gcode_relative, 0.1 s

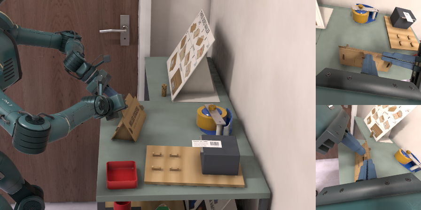R 494 -88 104, 52 74 -42, 82 -30 49, 2. L 494 -34 102, 72 -27 -64, -35 -94 1, 0. Base. Camera 309 -1665 904, 17 88 -45, 98 -18 3

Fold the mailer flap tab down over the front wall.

T1 G91 G1 X0.0 Y0.0 Z0.0 A0.0 B0.0 C0.0 S0.4
T2 G91 G1 X3.0 Y-0.3 Z0.7 A0.0 B0.0 C0.0 S0.1
